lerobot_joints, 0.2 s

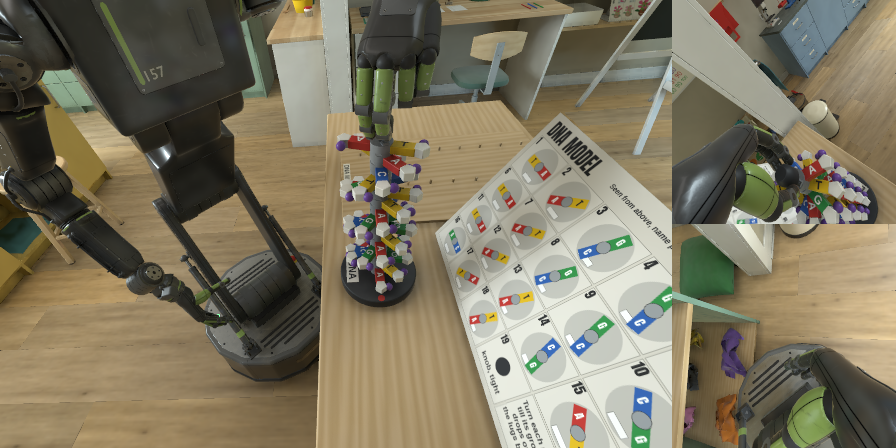R joints -34 18 -16 75 69 -20 39, 121 -144 546, 10 87 -48, 43 -47 -77, 96, tips 15 -12 123, 21 106 124, 4 106 125, -13 107 122, -28 104 102. L joints 107 41 -94 99 107 -58 -7, 490 81 1124, 1 1 -100, -45 89 0, 24, tips 16 -29 123, 24 -68 125, 5 -68 125, -10 -43 56, -22 -42 51. Torso joints 462. Base. Camera 713 -194 1307, -54 45 -71, 69 71 -8
{"right_j1.pos": -34.1, "right_j2.pos": 17.7, "right_j3.pos": -16.1, "right_j4.pos": 74.9, "right_j5.pos": 69.2, "right_j6.pos": -19.8, "right_j7.pos": 38.8, "right_grip.pos": 100, "right_thumb_x.pos": 15.0, "right_thumb_y.pos": -12.1, "right_thumb_z.pos": 123.1, "right_index_x.pos": 21.1, "right_index_y.pos": 105.7, "right_index_z.pos": 124.2, "right_middle_x.pos": 4.0, "right_middle_y.pos": 106.3, "right_middle_z.pos": 125.3, "right_ring_x.pos": -12.5, "right_ring_y.pos": 106.7, "right_ring_z.pos": 121.6, "right_little_x.pos": -28.1, "right_little_y.pos": 104.4, "right_little_z.pos": 102.2, "left_j1.pos": 106.6, "left_j2.pos": 41.4, "left_j3.pos": -94.2, "left_j4.pos": 98.7, "left_j5.pos": 106.8, "left_j6.pos": -58.1, "left_j7.pos": -7.1, "left_grip.pos": 25, "left_thumb_x.pos": 15.9, "left_thumb_y.pos": -29.4, "left_thumb_z.pos": 123.4, "left_index_x.pos": 24.1, "left_index_y.pos": -68.1, "left_index_z.pos": 125.0, "left_middle_x.pos": 5.1, "left_middle_y.pos": -67.9, "left_middle_z.pos": 125.1, "left_ring_x.pos": -9.9, "left_ring_y.pos": -42.6, "left_ring_z.pos": 55.8, "left_little_x.pos": -22.0, "left_little_y.pos": -41.5, "left_little_z.pos": 51.1, "t1.pos": 461.9, "forward.pos": 0.0, "left.pos": 0.0, "turn_left.pos": 0.0}

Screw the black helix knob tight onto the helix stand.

{"right_j1.pos": -33.9, "right_j2.pos": 17.7, "right_j3.pos": -16.3, "right_j4.pos": 74.5, "right_j5.pos": 69.6, "right_j6.pos": -19.7, "right_j7.pos": 38.4, "right_grip.pos": 100, "right_thumb_x.pos": 14.9, "right_thumb_y.pos": -12.0, "right_thumb_z.pos": 123.1, "right_index_x.pos": 21.1, "right_index_y.pos": 105.6, "right_index_z.pos": 124.2, "right_middle_x.pos": 3.9, "right_middle_y.pos": 106.3, "right_middle_z.pos": 125.3, "right_ring_x.pos": -12.6, "right_ring_y.pos": 106.7, "right_ring_z.pos": 121.6, "right_little_x.pos": -28.2, "right_little_y.pos": 104.3, "right_little_z.pos": 102.2, "left_j1.pos": 113.5, "left_j2.pos": 41.3, "left_j3.pos": -101.3, "left_j4.pos": 106.8, "left_j5.pos": 91.4, "left_j6.pos": -55.4, "left_j7.pos": 27.5, "left_grip.pos": 24, "left_thumb_x.pos": 16.4, "left_thumb_y.pos": -30.6, "left_thumb_z.pos": 123.3, "left_index_x.pos": 24.0, "left_index_y.pos": -67.8, "left_index_z.pos": 125.0, "left_middle_x.pos": 5.2, "left_middle_y.pos": -67.4, "left_middle_z.pos": 125.0, "left_ring_x.pos": -10.1, "left_ring_y.pos": -42.0, "left_ring_z.pos": 56.1, "left_little_x.pos": -21.4, "left_little_y.pos": -40.7, "left_little_z.pos": 51.5, "t1.pos": 462.9, "forward.pos": 0.1, "left.pos": -0.1, "turn_left.pos": 0.0}
